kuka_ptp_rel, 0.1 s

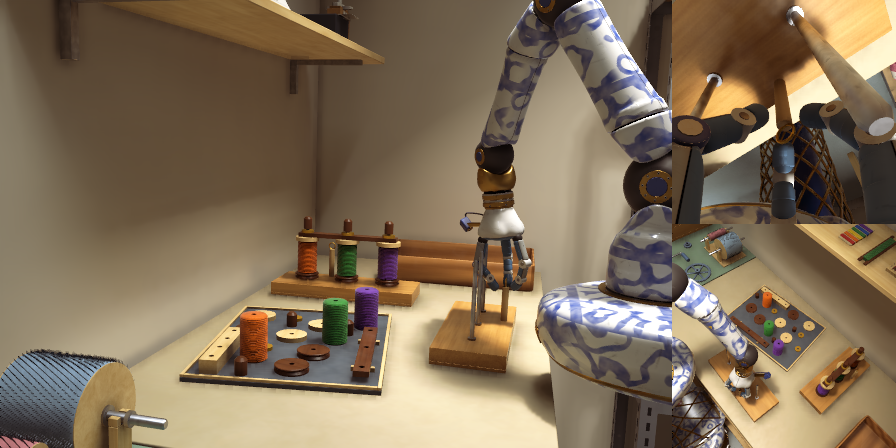R joints 19 25 -25 128 9 35 106, 287 -232 891, -14 1 -99, -91 -39 13, 28, tips 0 -22 147, 19 11 147, -19 10 146. Torso joints 552. Base. Camera 258 1121 1189, 27 -95 -14, -96 -27 2

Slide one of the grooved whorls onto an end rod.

PTP_REL {A1 -1.45, A2 -3.09, A3 -1.41, A4 -0.84, A5 -1.95, A6 3.72, A7 1.47}
GRIP(28.1)
